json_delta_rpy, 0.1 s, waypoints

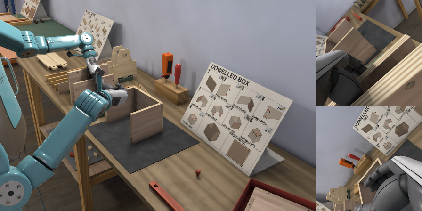R 435 -16 297, 0 100 0, 87 0 -49, 39, tips 15 20 125, 21 74 126, 4 74 126. L 451 428 93, 0 0 -100, -26 97 0, 37, tips 14 -21 125, 21 -72 125, 4 -72 125. Base. Camera 238 -962 739, 32 82 -48, 93 -36 1

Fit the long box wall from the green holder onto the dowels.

{"right": {"position": {"x": -0.6, "y": -0.3, "z": 0.4}, "rotation": {"roll": -0.9, "pitch": 0.1, "yaw": 0.0}, "thumb": {"thumb_x": 0.1, "thumb_y": -0.3, "thumb_z": 0.0}, "index": {"index_x": 0.0, "index_y": 0.2, "index_z": 0.0}, "middle": {"middle_x": 0.0, "middle_y": -0.1, "middle_z": -1.0}}, "left": {"rotation": {"roll": 0.4, "pitch": 0.1, "yaw": 0.5}, "grip": 0.31, "thumb": {"thumb_x": 1.0, "thumb_y": -6.0, "thumb_z": 0.0}, "index": {"index_x": 0.0, "index_y": 3.5, "index_z": 0.0}, "middle": {"middle_x": 0.0, "middle_y": 3.5, "middle_z": 0.0}}, "base": {"forward": 0.4, "left": -0.6, "turn_left": 0.0}}
